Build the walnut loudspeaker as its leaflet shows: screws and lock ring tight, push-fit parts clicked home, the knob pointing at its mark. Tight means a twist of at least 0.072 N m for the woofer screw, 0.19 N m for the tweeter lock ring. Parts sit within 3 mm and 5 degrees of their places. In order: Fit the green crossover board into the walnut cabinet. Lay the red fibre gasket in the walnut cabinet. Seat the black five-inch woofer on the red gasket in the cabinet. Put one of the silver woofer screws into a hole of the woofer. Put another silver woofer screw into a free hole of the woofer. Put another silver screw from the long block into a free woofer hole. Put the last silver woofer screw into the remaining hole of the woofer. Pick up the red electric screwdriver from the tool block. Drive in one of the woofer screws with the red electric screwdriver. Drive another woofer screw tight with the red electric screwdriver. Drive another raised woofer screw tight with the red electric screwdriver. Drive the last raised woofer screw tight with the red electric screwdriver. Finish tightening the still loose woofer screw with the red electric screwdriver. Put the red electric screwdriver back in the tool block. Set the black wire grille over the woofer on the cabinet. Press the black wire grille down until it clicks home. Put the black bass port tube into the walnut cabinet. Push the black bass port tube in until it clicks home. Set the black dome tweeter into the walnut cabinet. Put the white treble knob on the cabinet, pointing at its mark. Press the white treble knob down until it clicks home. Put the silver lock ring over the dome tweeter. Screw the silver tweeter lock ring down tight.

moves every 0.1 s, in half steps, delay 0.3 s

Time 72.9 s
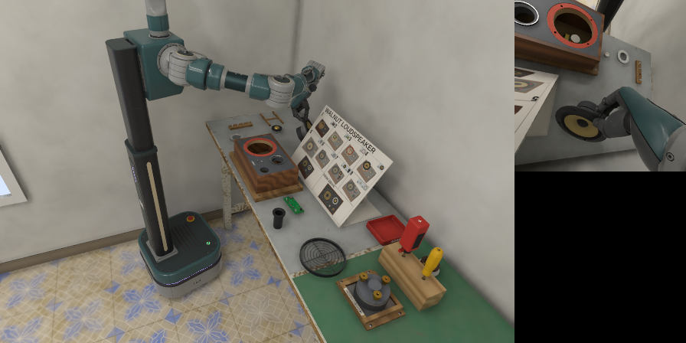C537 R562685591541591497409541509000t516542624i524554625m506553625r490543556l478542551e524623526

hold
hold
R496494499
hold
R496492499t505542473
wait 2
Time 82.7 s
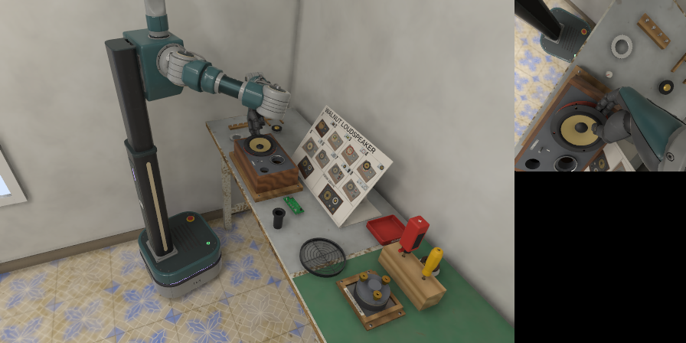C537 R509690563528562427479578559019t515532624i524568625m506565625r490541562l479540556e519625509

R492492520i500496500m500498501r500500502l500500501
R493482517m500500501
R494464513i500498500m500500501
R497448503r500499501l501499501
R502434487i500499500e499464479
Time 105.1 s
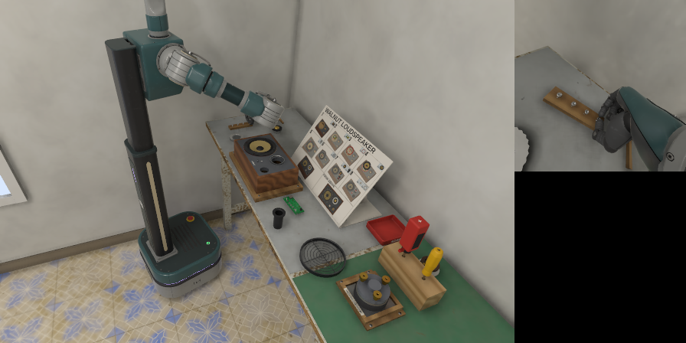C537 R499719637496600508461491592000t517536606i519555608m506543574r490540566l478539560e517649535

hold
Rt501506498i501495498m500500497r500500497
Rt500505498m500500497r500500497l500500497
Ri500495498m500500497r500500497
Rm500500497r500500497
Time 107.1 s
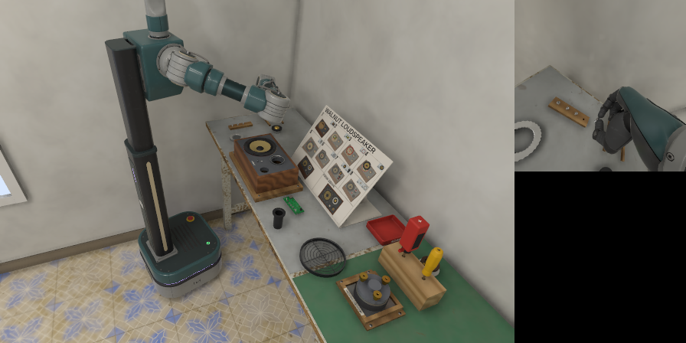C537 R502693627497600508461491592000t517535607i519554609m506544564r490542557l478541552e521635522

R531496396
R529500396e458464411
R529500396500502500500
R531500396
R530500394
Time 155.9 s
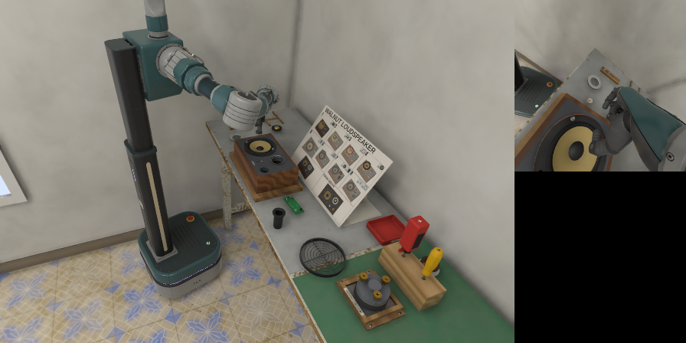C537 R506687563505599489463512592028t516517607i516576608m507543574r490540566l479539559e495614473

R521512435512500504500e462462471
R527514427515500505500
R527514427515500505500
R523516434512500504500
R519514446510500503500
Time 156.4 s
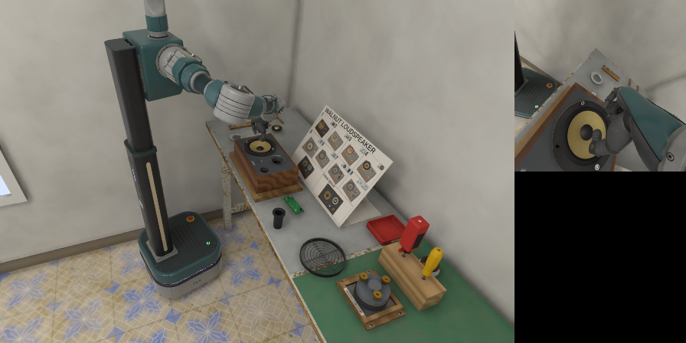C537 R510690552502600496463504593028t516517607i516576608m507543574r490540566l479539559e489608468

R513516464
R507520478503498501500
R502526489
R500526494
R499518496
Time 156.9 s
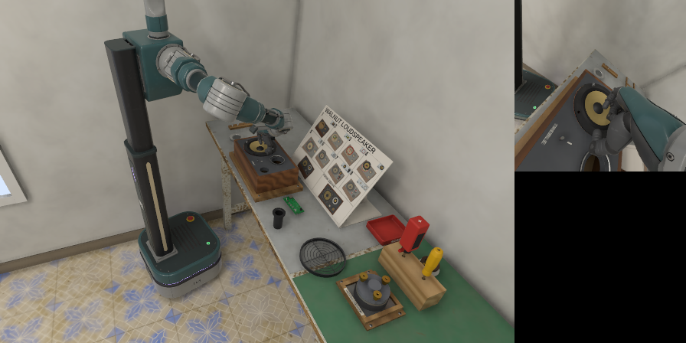C537 R516694539499600505463495593028t516517607i516576608m507543574r490540566l479539559e483603465

hold
R498500505t501500500
R498500507
R497500510
R497500510
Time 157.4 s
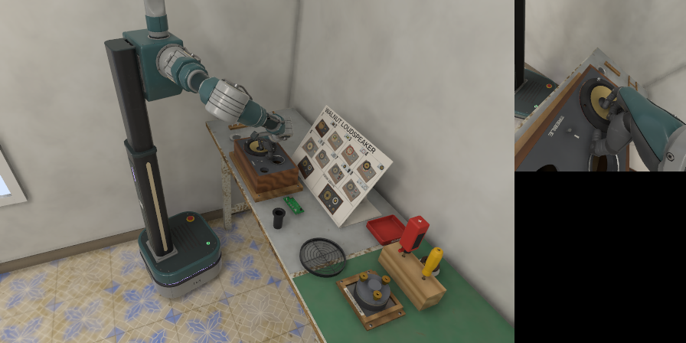C537 R516698537498600505462494592028t516517607i516576608m507543574r490540566l479539559e485604466

hold
hold
hold
Rt499500499
hold
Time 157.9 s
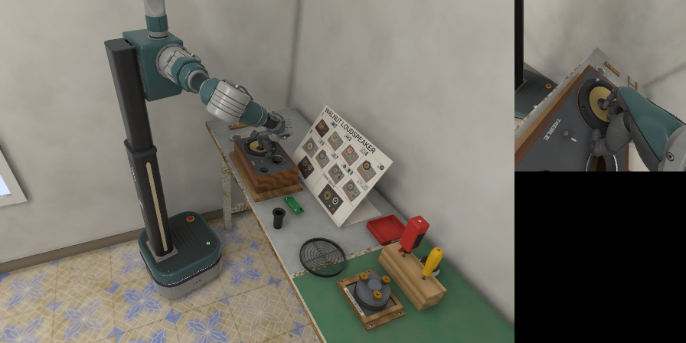C537 R516698539498600505462494592027t517517606i516576607m507543574r490540566l479539559e486605466

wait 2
R501494497
R502486493
R502474493
R499468496
R498476501t500499500
R498488501
hold
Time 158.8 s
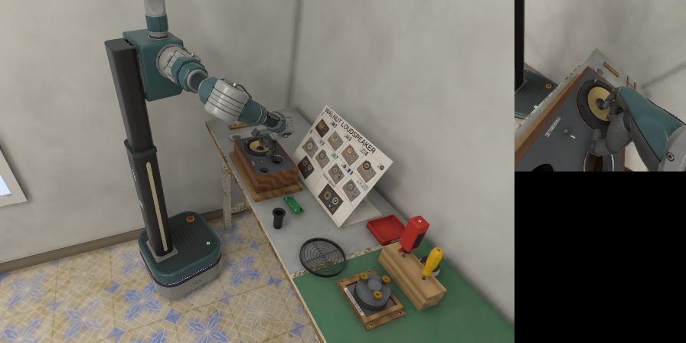C537 R517695538498600506462494592027t516518606i516576608m507543574r490540566l479539559e484604465

R498500501
hold
R504498505t501506500i501494500
R517494513t501511500i501489500
R533490520503500501500t501511500i501488500
R540486524t501508500i500495500
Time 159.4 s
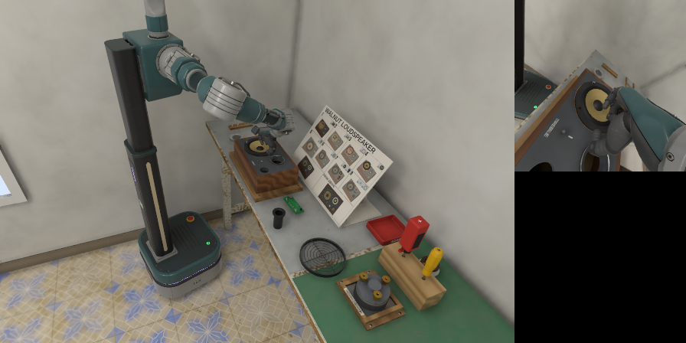C537 R517693537498600505462494592028t516517606i516576608m507543574r490540566l479539559e483602465

R543486525503500501500t500502500
R538488523503500501500t500496499i501497499m500500499r500500499l500500499
R525492517t500495500i500498500m499500500r500500501l500500501
R510494509t500502500r500500501l500500501
Rt501503500r500500501l500500501
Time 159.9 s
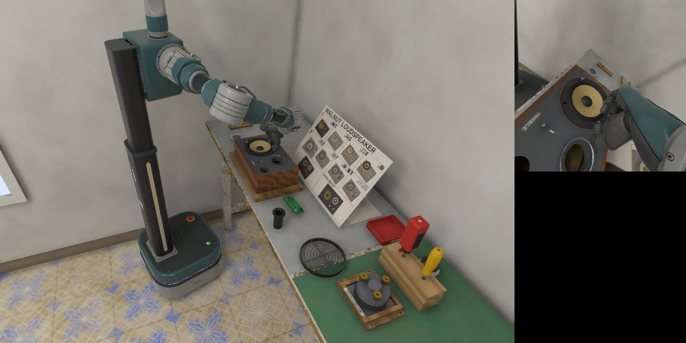C537 R525690542497600507462493592010t517529607i517566608m507543574r490540566l479539559e488607467

Rt500504500
Rt500500499i500498499r500500499l500500499
Rt500502499i501496499m500500497r500500497l500500497
Rt500500499i500499500m501500500r500500499l500500499
Rt500503499i500498499m500500499r500500499l500500499
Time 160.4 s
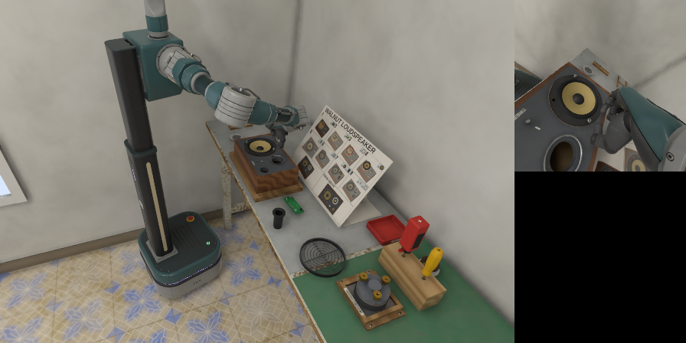C537 R529689544497600508462492592010t517529606i518564608m506543574r490540567l479539560e490609469

Rt500500501i499502501m500500502r500500502l500500502
Rr500500501
hold
Ri500501500
hold
R497498503
R490498519
R480498539
R469500562
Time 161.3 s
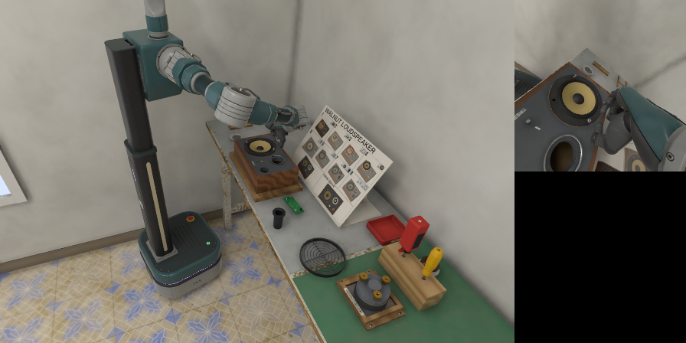C537 R529689544497600508462492592008t517530606i518564608m506543574r490540566l478539560e490609469

R462500577
R454500591
R450498598
R448498604
R448498604
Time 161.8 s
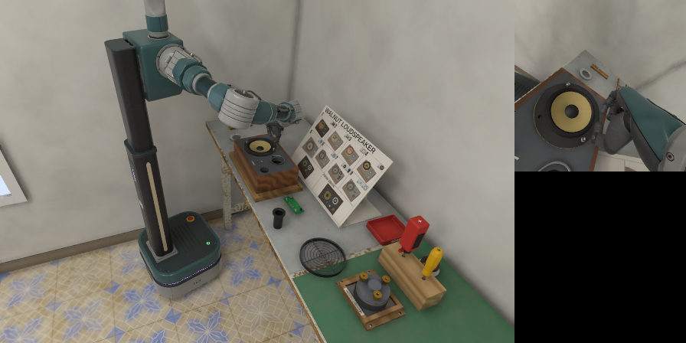C537 R524689555497600508462492592008t517530606i518564608m506543574r490540566l478539560e493612471

R448498605e544542552
R450498603e547536560
R450498603e546540569
R448498604502498499500e543542574
R448498604
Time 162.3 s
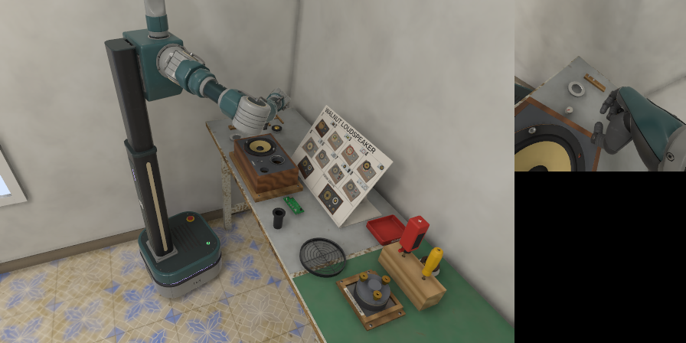C537 R512690581497600508462492592008t517530606i518564608m506543574r490540566l478539560e503623481

R450502603
R449512601
R451526596
R456548586
R462568573
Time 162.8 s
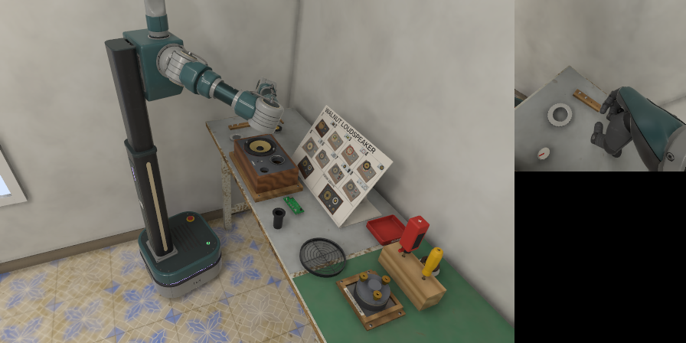C537 R500690607497600508461491592008t517530606i518564608m506543574r490540566l478539560e514633502

R469582556
R476582540e490542548
R483570529
R488552521
R491530512
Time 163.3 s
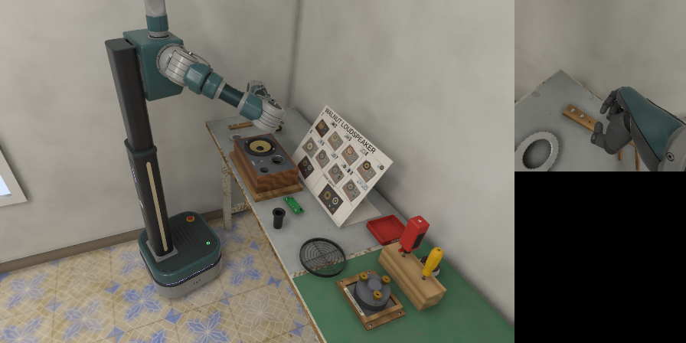C537 R490703628496600508461491592008t517530606i518564608m506543574r490540566l478539560e517646523

hold
hold
hold
hold
hold
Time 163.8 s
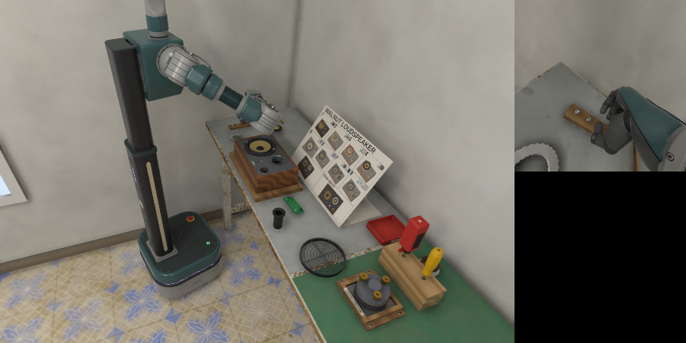C537 R488714632497600508461491592008t517530606i518564608m506543574r490540566l478539560e515652529

hold
R488506496
R480512492
R478516493
R486514496
R491514499
R496514499
R496510499
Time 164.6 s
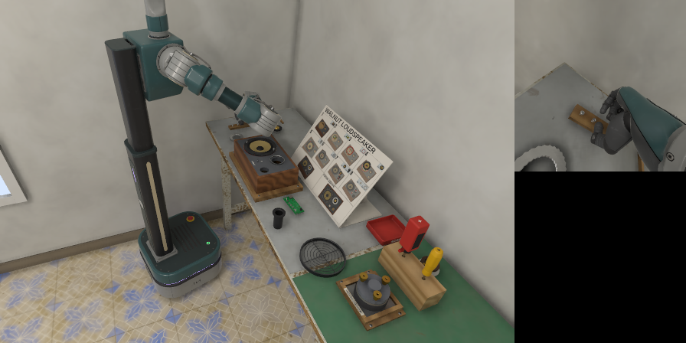C537 R485716631497600508461491592008t517530606i518564608m506543574r490540566l478539560e514653528

hold
hold
hold
Rt500505500i500495500
hold
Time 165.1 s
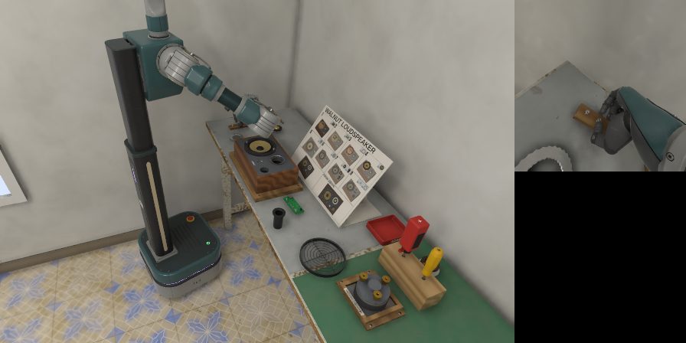C537 R485719631497600509461491592008t517530606i518564608m506543574r490540566l478539560e513655528

Ri500495500
Ri501495500
Rt500501500i501495500
Rt500501500i501495500
Rt500502500i500495500
Rt500503500i500496499
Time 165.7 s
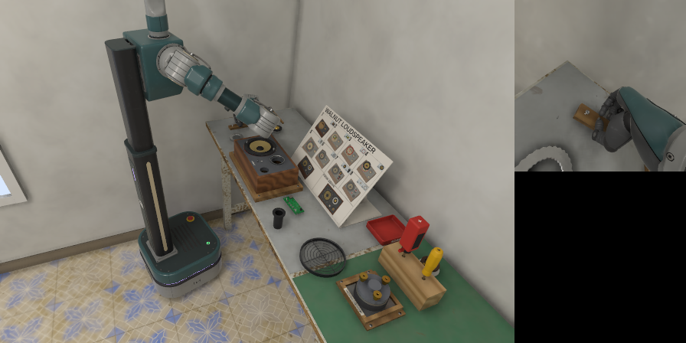C537 R485719631497600509461491592000t517535606i518558608m506543574r490540566l478539560e513655528

Rt500500499i500498498l501500499
Rt501503497i501496496m500500497r500500497l501500497
Ri501496497
Rt501505498i501496498m500500497r500500497
Rm500500497r500500497l501500497
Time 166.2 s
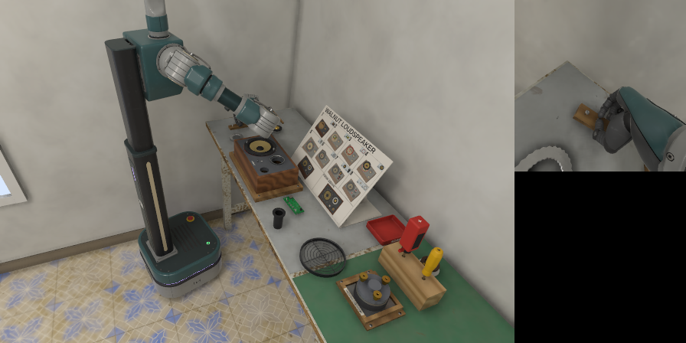C537 R485719631497600508461491592000t517535607i519554608m506543574r490540566l479539560e513655528

Rt500505498m500500497r500500497
Rm500500497
Rm500500497r500501497l500501498
hold
R498494501m500500497
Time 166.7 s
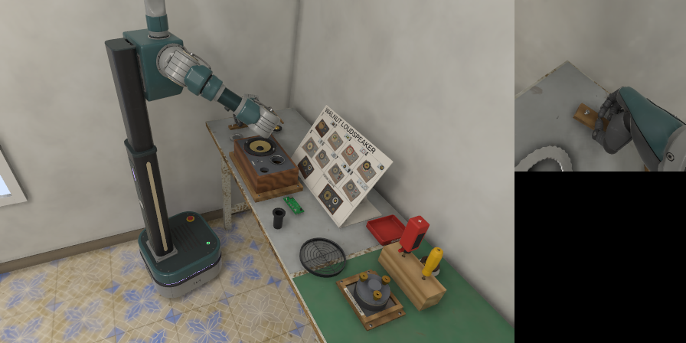C537 R485719631497600509461491592000t518535607i519554608m506543569r490540561l479539555e513655528

R498486501m500501498r499501499l500501499
R498478501
R498474501
R499464496r500501499
R502452493
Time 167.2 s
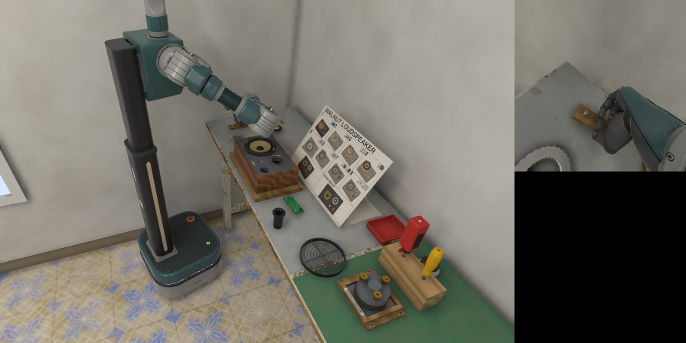C537 R485717631497600508461491592000t518535607i519554608m506544565r490541558l479541553e513654528

R505432485
R509418478
R515408465
R521408452
R530424436498500501500
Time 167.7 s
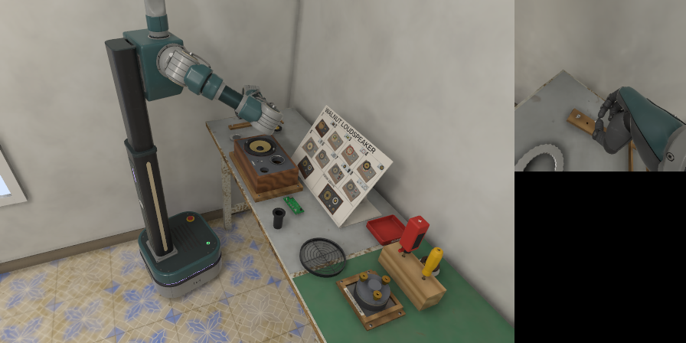C537 R486705629497600509461491592000t518535607i519554608m506544565r490542558l478541553e515650525

R540444420
R544468410e481446405
R546486403
R548496402
R547500400
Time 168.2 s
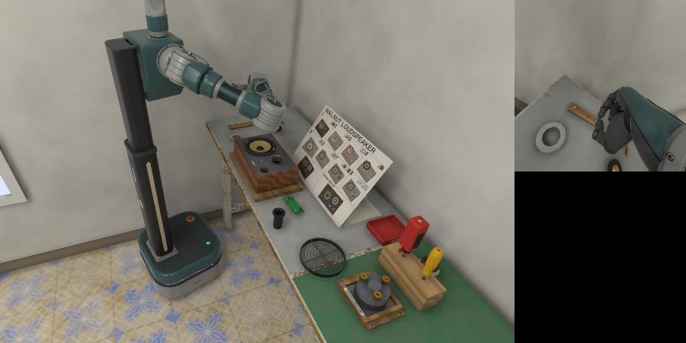C537 R494686613497600508462491592000t517535607i519554608m506544565r490542558l479541553e517637510

R548500402500502500500
R548500402
R548500402
R546500403
R543504412
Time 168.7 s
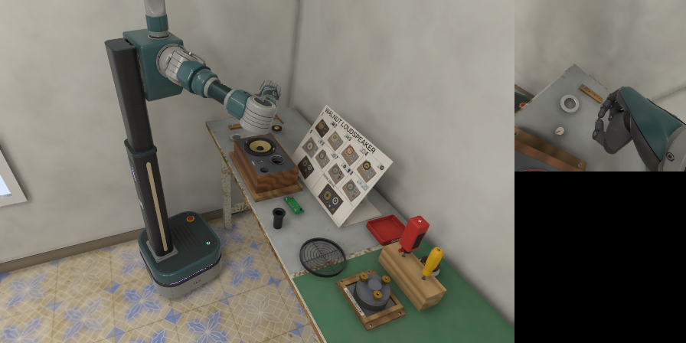C537 R506685588497600509462491592000t517535607i519554608m506544565r490542558l479541553e507625486

R536508428
R523520451
R510534475
R501532491
R497516499
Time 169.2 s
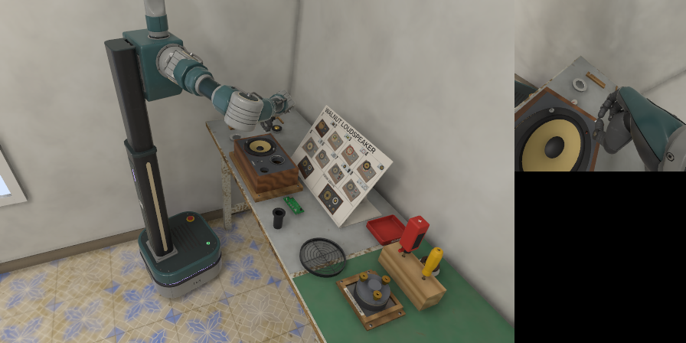C537 R517686566497600509462491592000t517535607i519554608m506544565r490542558l479541553e496615474

hold
hold
hold
hold
hold
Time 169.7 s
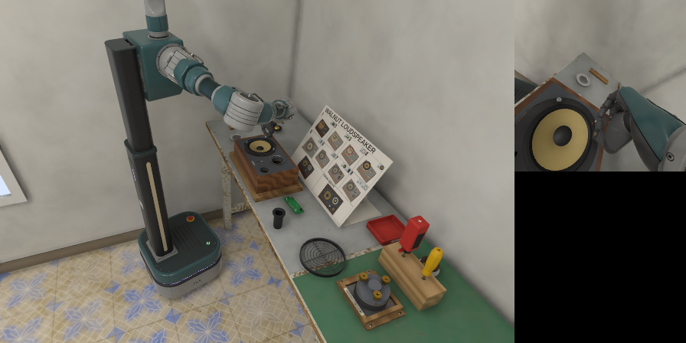C537 R518691564497600508462491592000t517535607i519554608m506544565r490542558l479541553e496615473

R499506503492502503500
R499512504485502505500
R499512504487500505500
R497504503
hold
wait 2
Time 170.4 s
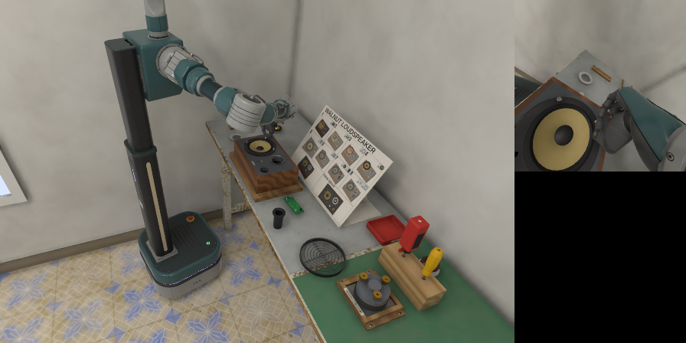C537 R518693564494600502463496593000t517535607i519554608m506544565r490542558l479541553e498618475

hold
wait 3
R496502501
R496506501
hold
hold
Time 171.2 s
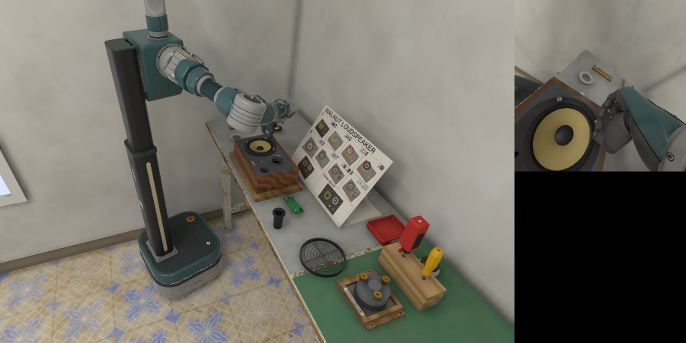C537 R518693564494600501463497593000t517535607i519554608m506544565r490542558l479541553e498618476

hold
R498502501
R498504501
hold
hold
hold
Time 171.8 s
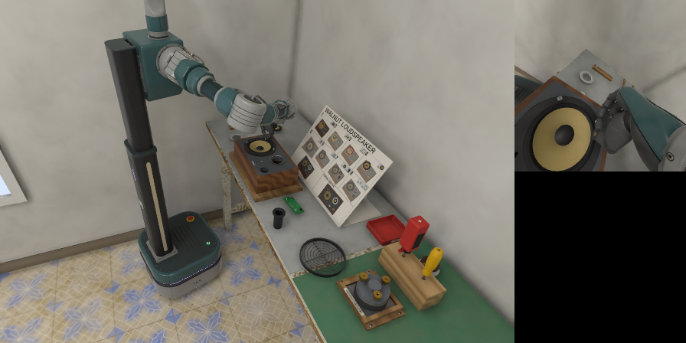C537 R518695564494600501463497593000t517535607i519554608m506544565r490542558l479541553e498618476

R496502501
R496504501
hold
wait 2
Rt500503498i500498499
Rt499500500i500499500
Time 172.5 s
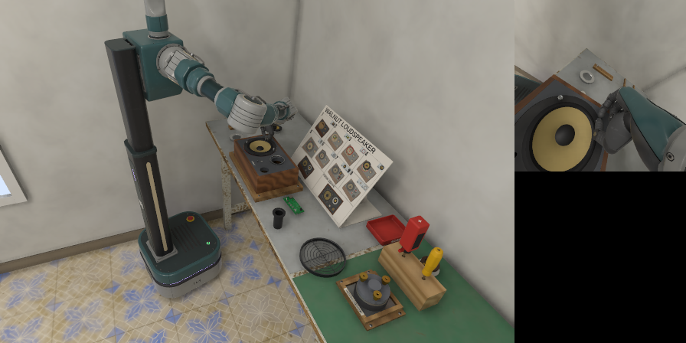C537 R518696564494600501463497593000t517535607i519554608m506544565r490542558l479541553e498619476

R497500499t500499500i500501500
Rt500498500i500502500
Rt501497500i500503500
Rt500493500i499509500m500499504r500500502l500499502
Rt500496500m500500506r500500504l501498503
Rt500498500m500500506r500499503l501497503
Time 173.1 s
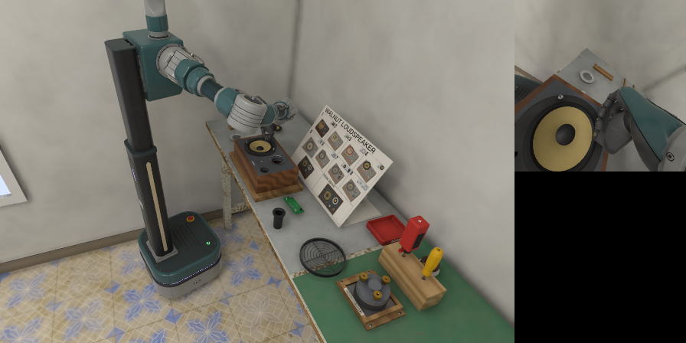C537 R518696564494600501463497593000t517534606i519555608m506544565r490542558l479541553e498619476

Rt500501500m500500505l501498503
Rm500500504r500500502l500500502
Rr500500502l500500502
hold
Rr500500502l500500502
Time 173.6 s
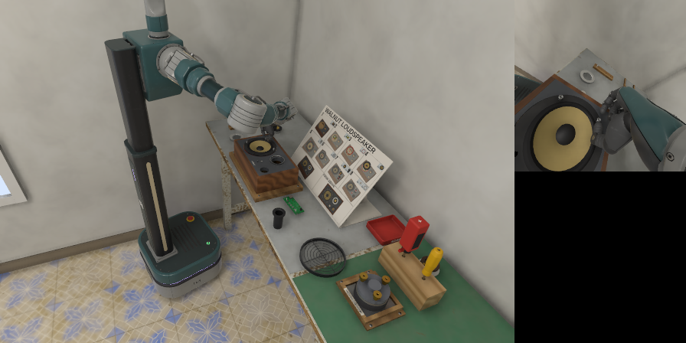C537 R518696564494600501463497593009t517530606i518564608m506544571r490541561l479538556e498619476

Rr500500502
Rr500500502
Rl500501501
Rr500499501
R498496501
R499484503
R503472503
R509466507
R516468509
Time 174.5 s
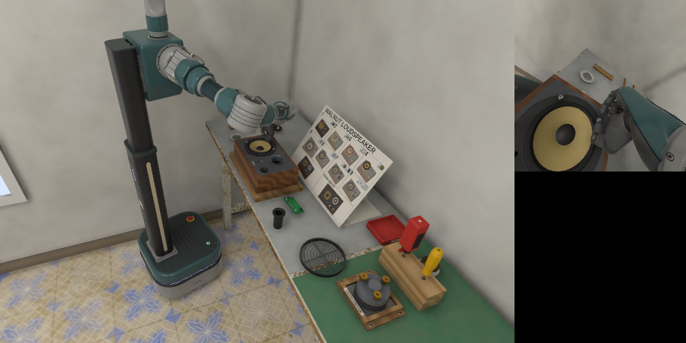C537 R518696564494600501463497593008t517530606i518564608m506544574r490540566l478539560e498619476

R511478507
R503492503
hold
hold
hold
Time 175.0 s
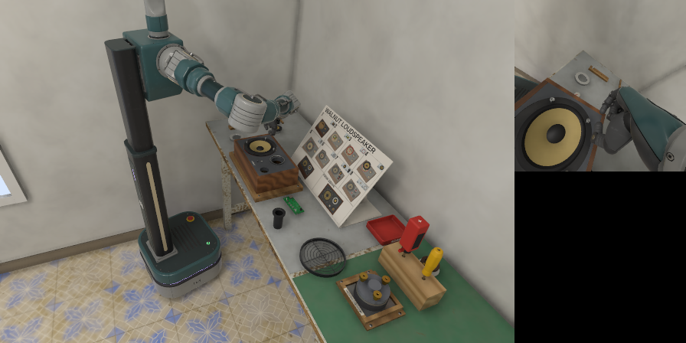C537 R521689565494600501463497593008t517530606i518564608m506544574r490540566l478539560e499618476

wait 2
R485498518502500499500
R474498539
R458498562
R448498576502500499500e529518534
R440498587e534524541
R438498594504500499500
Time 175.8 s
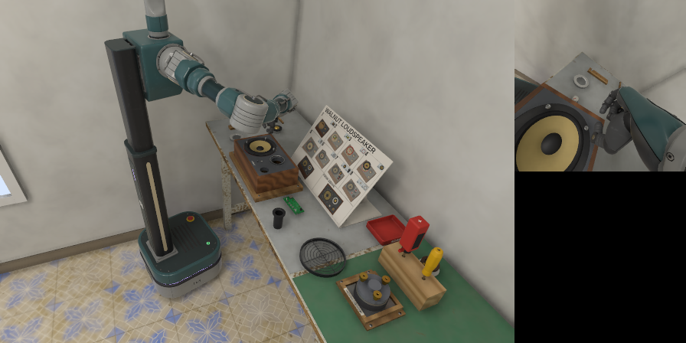C537 R518689570494600502463496593008t517530606i518564608m506544574r490540566l478539560e500619477

R433500598504498499500
R433498598
R434498600
R433500598503500497500
R433508598
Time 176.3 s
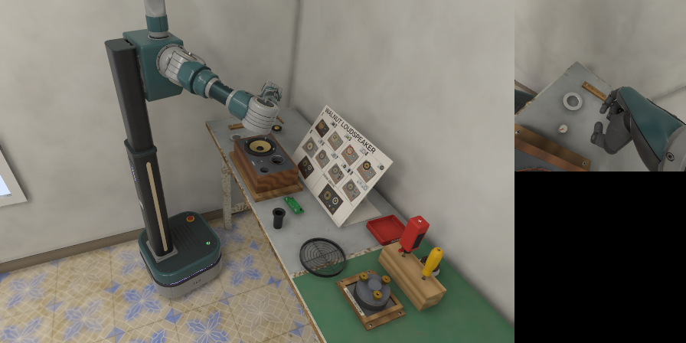C537 R504689593495600504462495592008t517530606i518564608m506544574r490540566l478539560e509627489

R435522593504500499500e522542592
R443546584504500499500
R451568571
R461584552504500499500
R474588535504500499500
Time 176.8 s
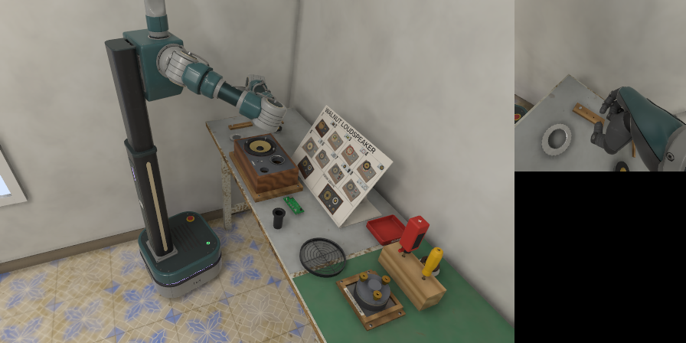C537 R488692618496600505461493592008t517530606i518564608m506544574r490540566l478539560e517638512

R482576521
R486558514
R492532507502500499500
hold
hold
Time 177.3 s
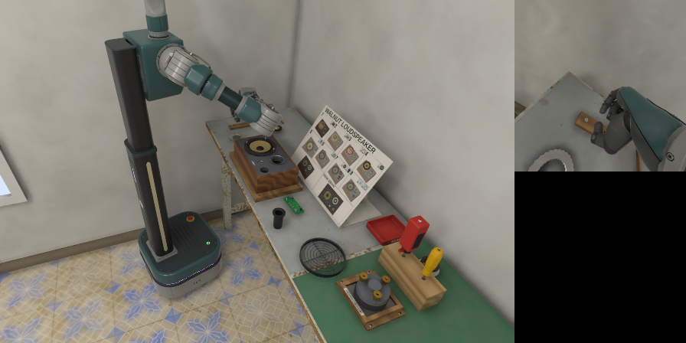C537 R481711629496600507461492592008t517530606i518564608m506544574r490540566l478539560e514651526

R498500501
hold
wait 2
R488506496
R480512492
R480516492
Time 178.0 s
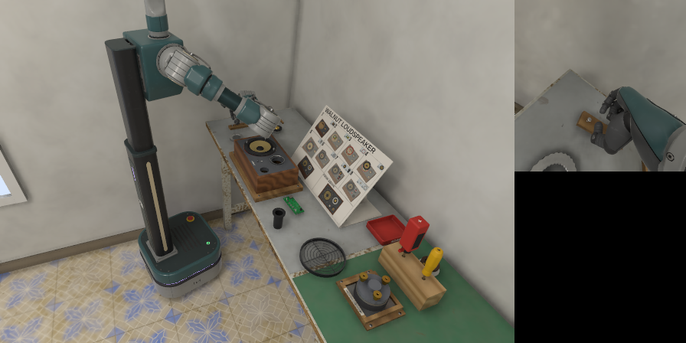C537 R480714629496600508461491592008t517530606i518564608m506544574r490540566l478539560e513654527

R488516496
R493516498
R496514501
R498508501
hold
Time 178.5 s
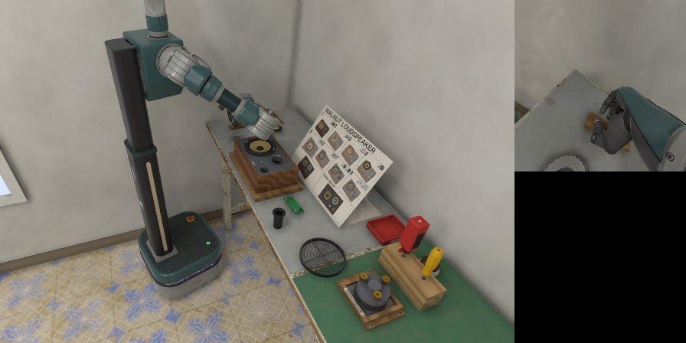C537 R478717628496600508461491592008t517530606i518564608m506544574r490540566l478539560e512656526

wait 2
Rt500505500i500495500
hold
Ri500494500
Ri501494500
Rt500501500i501494500
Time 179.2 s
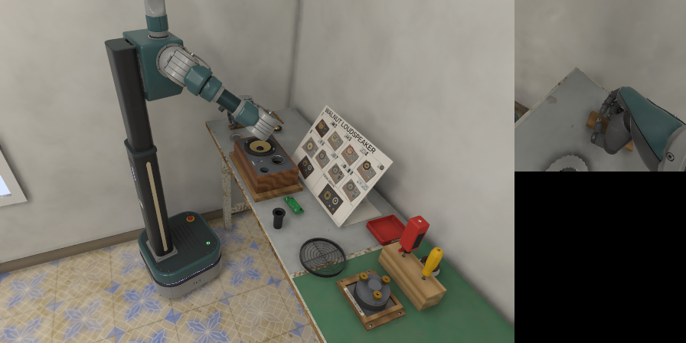C537 R478719628496600508461491592007t517531606i518563608m506544574r490540566l478539560e512656526

Rt500501500i501494499
Rt500502500i500495499
Rt500500499i500498499
Rt501503497i501496497m500500498r500501498l501500498
Rm500500497r500500497
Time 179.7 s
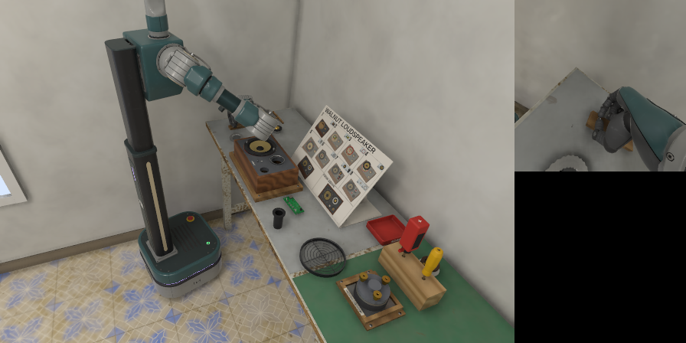C537 R478719628496600508461491592000t517535607i519554609m506544574r490540566l478539560e512656526

Rt501505498i501495498m500500497l501500497
Rt500505498m500500497r500500497
Rm500500497r500500497l501500497
Rm500500497r500500497
hold
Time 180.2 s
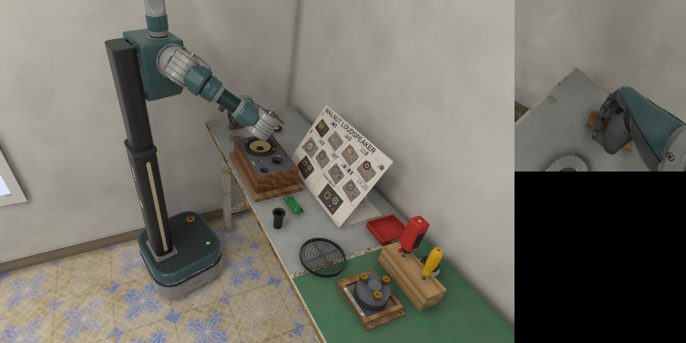C537 R478719628496600508461491592000t518535606i519554608m506544571r490540563l479539558e512656526

Rm500500497r500501498l500500498
R498492501
R498484501
R498476501m500501498r499501499l500501499
R497472499
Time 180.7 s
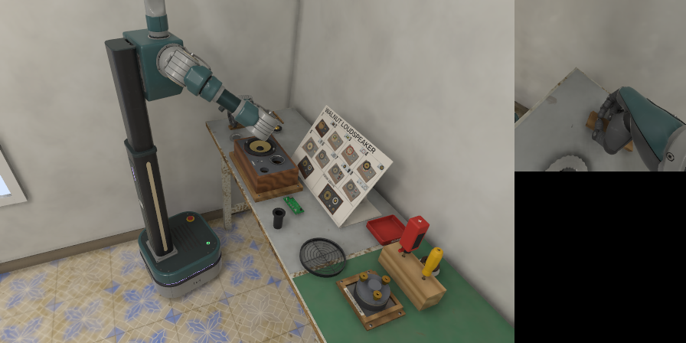C537 R478719628496600508461491592000t518534607i519553609m506544567r491540560l479539554e512656526

R500460494
R502448487r500501499l500501499
R505430477
R508418468
R512410455e517440452
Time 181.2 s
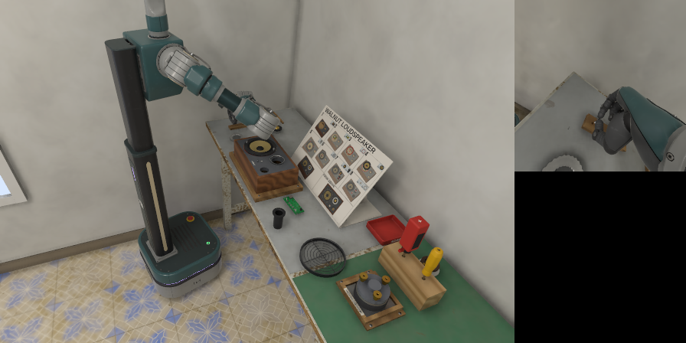C537 R478713627496600508461491592000t518535607i519553609m506545564r490541558l479540553e513654525

R515414441
R520428425
R524448411
R529470403
R530486398500502500500
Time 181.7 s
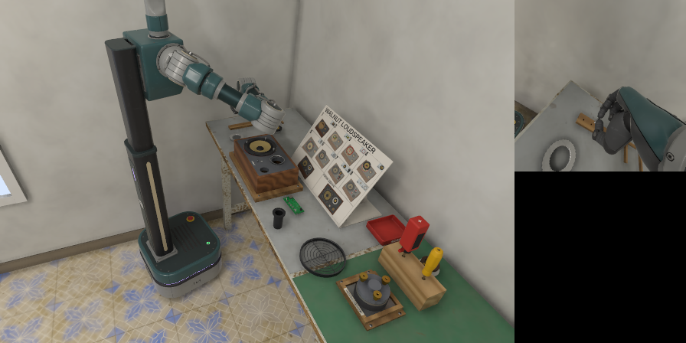C537 R481693618497600508461491592000t518535607i519553609m506545564r490542557l478541552e516642515

R529496396
R529500396
R529502396
R531500396
R531500396
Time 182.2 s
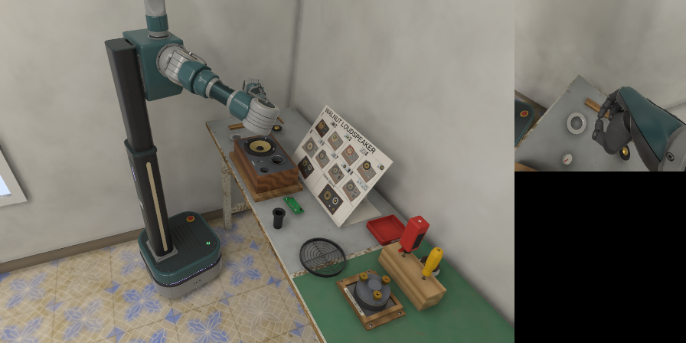C537 R488685593497600509462491592000t518535607i519553609m506545564r490542557l478541552e508627488

R531500396
R531500396
R531500396e430448457
R529500396
R528502401
